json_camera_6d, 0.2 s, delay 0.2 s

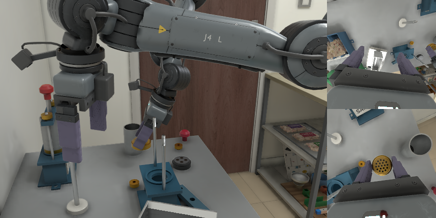R -67 87 907, -46 83 31, 1 -35 94, 56. L -130 48 528, -5 90 43, 20 -41 89, 94. Camera 496, -1 -94 -35
{"right": {"position": [-0.067, 0.087, 0.907], "rotation": [-0.886, -0.439, -0.149, 0.014, -0.346, 0.938], "gripper": 0.056}, "left": {"position": [-0.130, 0.048, 0.528], "rotation": [-0.979, -0.128, 0.158, 0.198, -0.411, 0.890], "gripper": 0.094}}

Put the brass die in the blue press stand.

{"right": {"position": [0.007, 0.087, 0.840], "rotation": [-0.882, -0.403, -0.245, -0.101, -0.345, 0.933], "gripper": 0.047}, "left": {"position": [-0.130, 0.048, 0.527], "rotation": [-0.979, -0.128, 0.158, 0.198, -0.409, 0.891], "gripper": 0.094}}
